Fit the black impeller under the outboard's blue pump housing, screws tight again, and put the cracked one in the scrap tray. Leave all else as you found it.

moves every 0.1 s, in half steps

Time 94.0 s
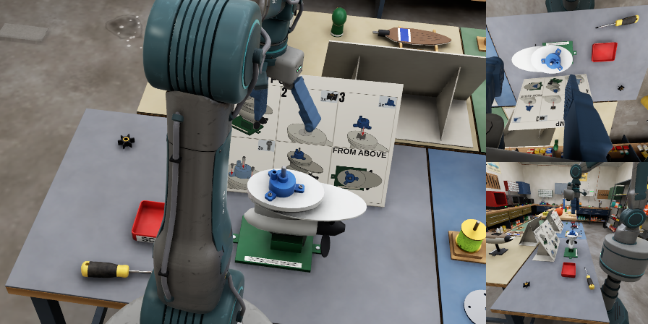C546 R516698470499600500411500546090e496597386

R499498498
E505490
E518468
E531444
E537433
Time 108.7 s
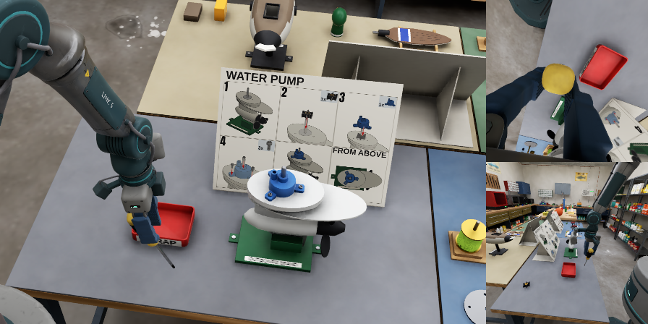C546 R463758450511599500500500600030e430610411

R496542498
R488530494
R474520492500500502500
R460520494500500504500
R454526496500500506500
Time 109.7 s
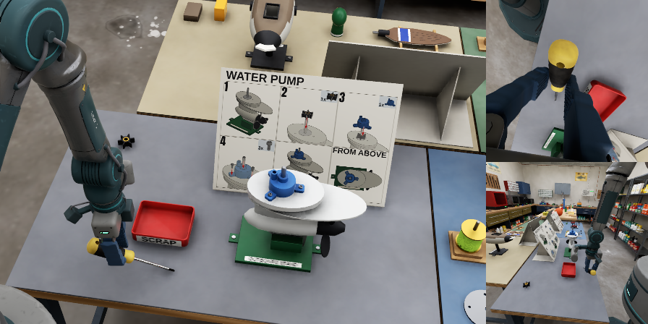C546 R444778449504600500500500600030e431621427

R462560496500500508500
R470558496500500508500
R476554496500500506500
R484546494
R490536494
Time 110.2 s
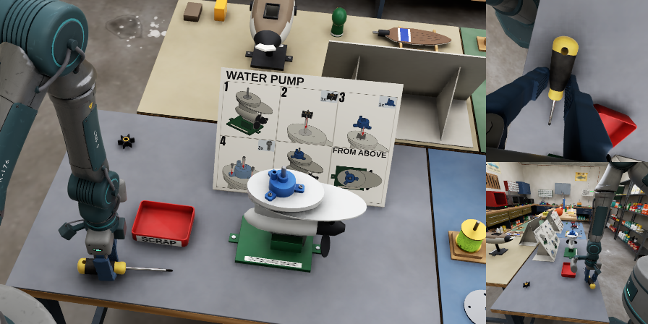C546 R438792449500600500500500600030e434633439

R494518496
R496506494
hold
hold
R498502496500500500520
hold
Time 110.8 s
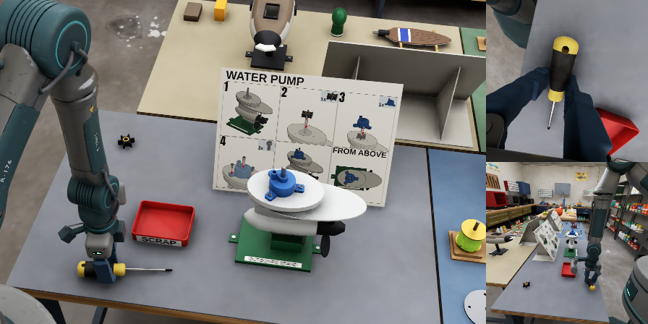C546 R437794449500600500500500600030e434635441

hold
hold
hold
hold
hold
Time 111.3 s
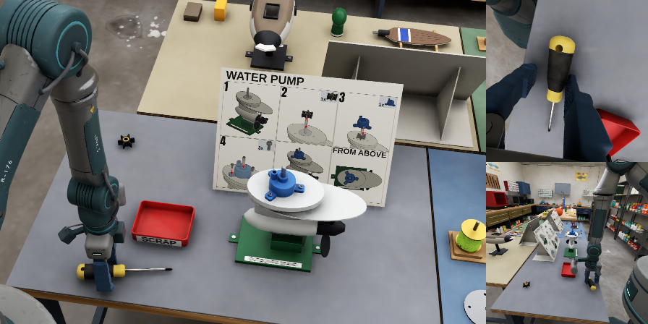C546 R437794449500600500500500600050e434635441

hold
R500498498
hold
R502498498
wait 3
R488498498500496500500
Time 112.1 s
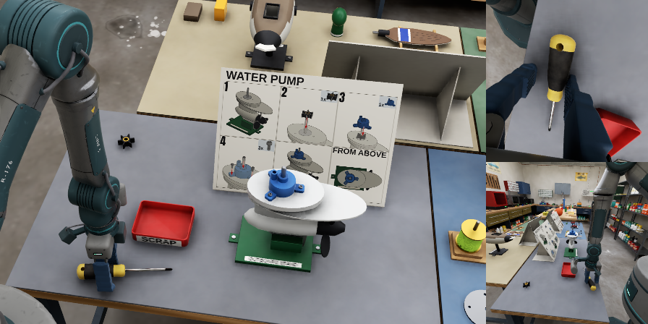C546 R438794449500600500500500600050e434635441

R478496498500490500500
R472496500500488500500
R472496499500488500500
R478498495500492500500
R485500491500494500500
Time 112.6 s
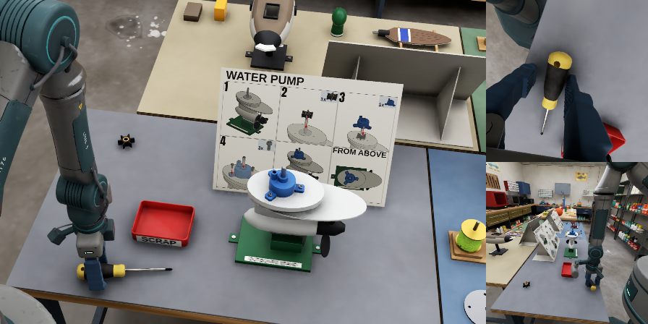C546 R431794449500600500491500600050e430635442

R493502491
hold
hold
R500498498500500500460
R500498498500500500460
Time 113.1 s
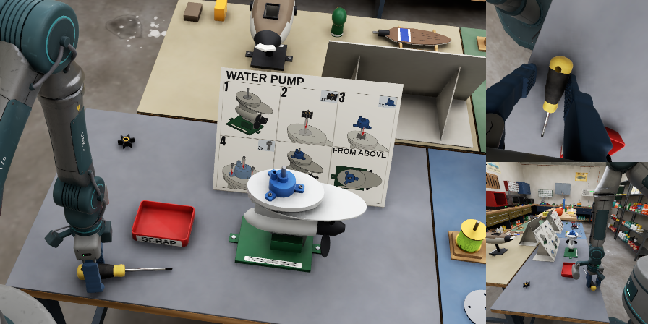C546 R431794448500600500489500599050e429635443

R500498498500500500460
hold
R500498498502500500466
hold
hold
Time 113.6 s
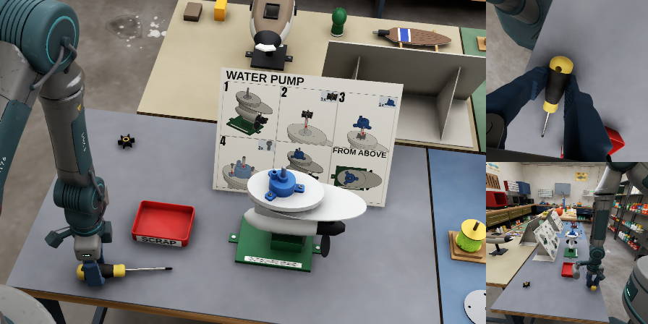C546 R431794448499600501489499599032e430635443

hold
R498476500
R500456498498500498500
R504450496498502500500
R505456494498502502500
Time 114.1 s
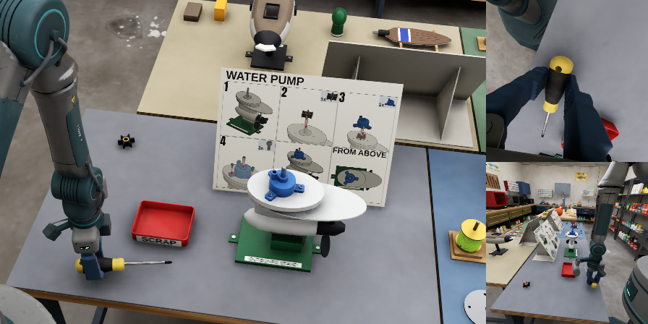C546 R431787448500600500490500599032e427629438

R507456495498502504500
R507456495498504504500
R513454493495508506500
R540444481486522519500
R568432471481538537500
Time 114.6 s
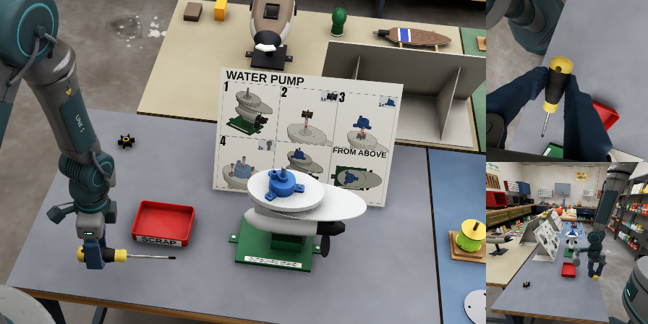C546 R435775446492600494499505600032e430619426

R580432467487548554500
R580436468499554566500
R575438474516556574500
R571438480532554576500
R569438483547552573500
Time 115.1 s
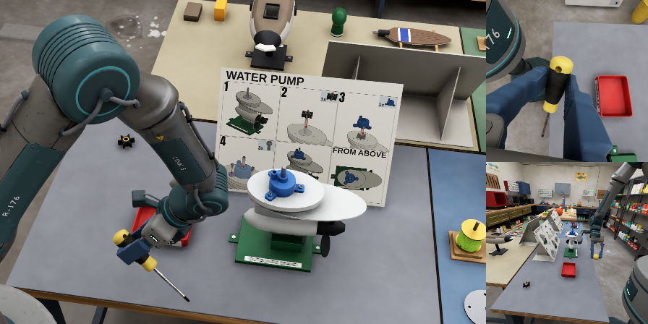C546 R456757440437575517539512591032e460624405

R567442485557552569500
R560454489564550563500
R551472493567546559500
R530500498559540555500
R511524501550534547500
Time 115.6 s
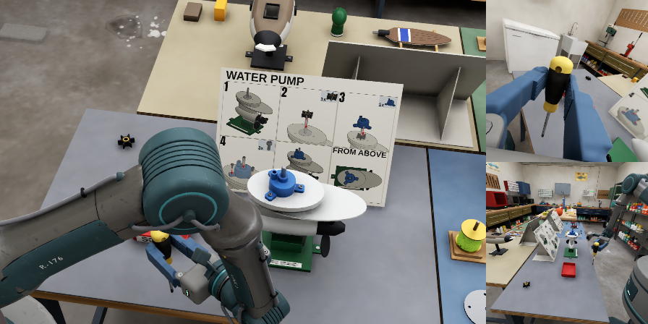C546 R472748437431508572572498569032e489652385

R499528503533524533500
R495522502520514520500
R493516503508508510500
R494514501502504504500
R494512501502500501500
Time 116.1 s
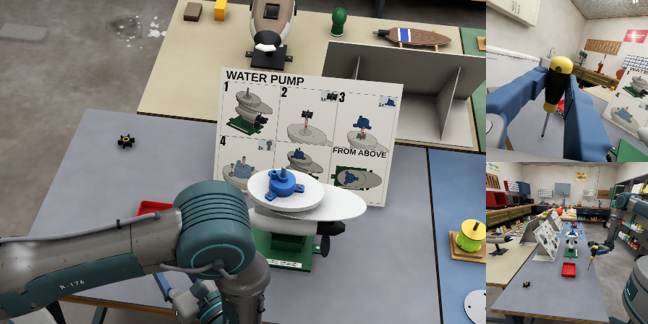C546 R472754438442482580581500559032e497672384

R496510502
R496506502
hold
hold
R496508502483500487500
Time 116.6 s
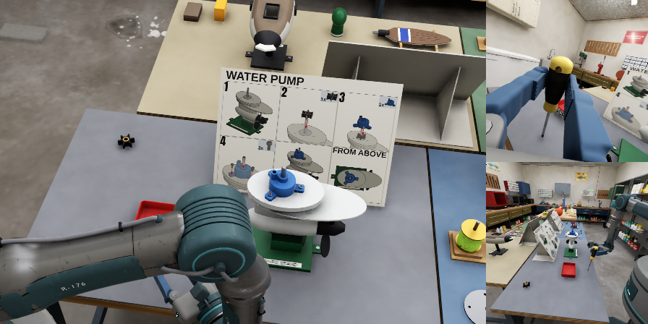C546 R472755438442482580581501559032e497674384

R496510502468500475500
R496514499457500467500
R496514499453498462500
R496516498448498461500
R498516499445498459500
